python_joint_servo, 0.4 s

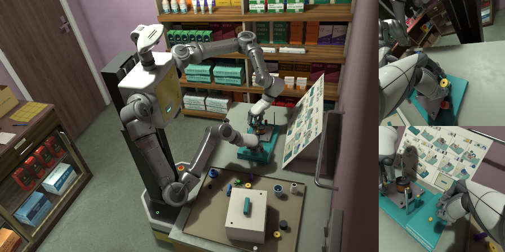R joints 30 33 -50 130 17 -81 67, 538 -36 62, 3 30 -95, 98 20 9, 4, tips 17 40 134, 26 61 136, 7 60 135, -11 44 71. L joints 67 58 -72 110 117 -69 -74, 507 158 52, 0 1 -100, 66 75 1, 25, tips 15 -30 134, 26 -72 136, 7 -70 134, -11 -44 68. Torso joints 665. Base. Camera 832 -1060 1168, -39 65 -65, 91 37 -18
right.servo_j([0.524, 0.574, -0.871, 2.267, 0.298, -1.407, 1.165])
right.gripper.move(0.004)
right.move_thumb(0.017, 0.040, 0.134)
right.move_index(0.026, 0.061, 0.136)
right.move_middle(0.007, 0.060, 0.135)
right.move_ring(-0.011, 0.044, 0.071)
left.servo_j([1.168, 1.007, -1.260, 1.921, 2.038, -1.213, -1.293])
left.gripper.move(0.025)
left.move_thumb(0.015, -0.030, 0.134)
left.move_index(0.026, -0.072, 0.136)
left.move_middle(0.007, -0.070, 0.134)
left.move_ring(-0.011, -0.044, 0.068)
torso.move(0.665)
base.move(0.000, 0.000, 0.000)

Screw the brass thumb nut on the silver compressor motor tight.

right.servo_j([0.514, 0.572, -0.877, 2.248, 0.305, -1.395, 1.163])
right.gripper.move(0.011)
right.move_thumb(0.017, 0.039, 0.135)
right.move_index(0.025, 0.061, 0.135)
right.move_middle(0.006, 0.070, 0.141)
left.servo_j([1.121, 1.142, -1.297, 2.090, 1.856, -0.866, -0.801])
left.gripper.move(0.017)
left.move_thumb(0.016, -0.034, 0.134)
left.move_index(0.026, -0.068, 0.136)
left.move_middle(0.007, -0.067, 0.135)
left.move_ring(-0.011, -0.044, 0.071)
torso.move(0.662)
